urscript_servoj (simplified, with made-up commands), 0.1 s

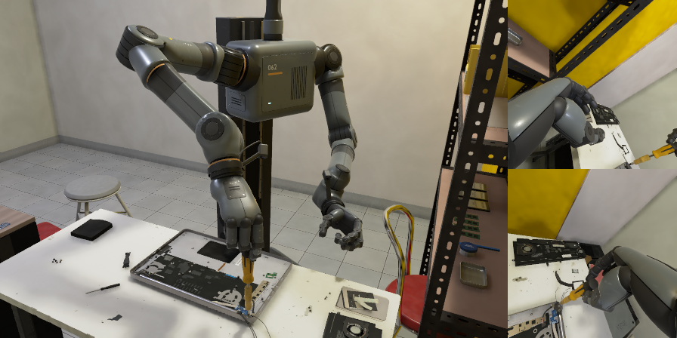R joints 82 100 -107 104 62 -32 60, 590 -510 175, 3 -1 -100, 95 -31 4, 7, tips 18 30 123, 25 62 124, 6 45 63, -14 43 56. L joints 23 4 -48 81 132 21 -19, 560 -226 82, 32 -95 -4, -94 -32 9, 40, tips 16 -18 123, 26 -75 124, 6 -75 124, -13 -40 67. Torso joints 607. Camera 1070 -865 582, -73 57 -38, 61 79 1
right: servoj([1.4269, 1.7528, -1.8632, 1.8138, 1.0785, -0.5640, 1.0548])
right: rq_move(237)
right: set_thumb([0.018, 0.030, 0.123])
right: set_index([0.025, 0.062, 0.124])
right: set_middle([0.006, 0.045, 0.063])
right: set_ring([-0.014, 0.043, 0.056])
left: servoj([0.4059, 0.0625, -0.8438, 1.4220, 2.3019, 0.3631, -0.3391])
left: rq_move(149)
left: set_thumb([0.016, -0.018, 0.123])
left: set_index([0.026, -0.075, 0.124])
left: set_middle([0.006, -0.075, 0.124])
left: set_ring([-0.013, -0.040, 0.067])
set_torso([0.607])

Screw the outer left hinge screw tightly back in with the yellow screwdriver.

right: servoj([1.4492, 1.7545, -1.8541, 1.7509, 1.4496, -0.4504, 0.5101])
right: rq_move(255)
right: set_thumb([0.021, 0.045, 0.119])
right: set_index([0.024, 0.046, 0.118])
left: servoj([0.4050, 0.0623, -0.8438, 1.4229, 2.3013, 0.3637, -0.3393])
left: rq_move(148)
left: set_middle([0.006, -0.074, 0.124])
left: set_ring([-0.013, -0.041, 0.066])
